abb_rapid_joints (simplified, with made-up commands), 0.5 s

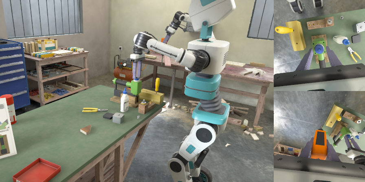R joints 142 52 -106 118 110 -84 54, 428 -194 1166, 42 7 -91, -17 99 0, 42. L joints 108 18 -106 83 -71 82 -122, 500 71 976, 0 0 -100, 5 100 0, 52. Torso joints 356. Base. Camera -213 1430 1429, 43 -83 -35, -88 -48 5
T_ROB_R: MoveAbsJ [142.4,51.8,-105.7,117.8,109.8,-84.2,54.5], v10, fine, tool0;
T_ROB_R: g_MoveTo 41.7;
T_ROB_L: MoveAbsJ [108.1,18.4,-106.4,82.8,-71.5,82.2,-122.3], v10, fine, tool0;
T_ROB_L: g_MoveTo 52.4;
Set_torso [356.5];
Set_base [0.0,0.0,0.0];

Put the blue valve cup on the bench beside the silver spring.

T_ROB_R: MoveAbsJ [142.5,51.8,-105.6,117.8,109.9,-84.4,54.4], v10, fine, tool0;
T_ROB_R: g_MoveTo 31.9;
T_ROB_L: MoveAbsJ [107.1,18.4,-106.9,83.2,-72.4,81.1,-121.9], v30, fine, tool0;
T_ROB_L: g_MoveTo 48.4;
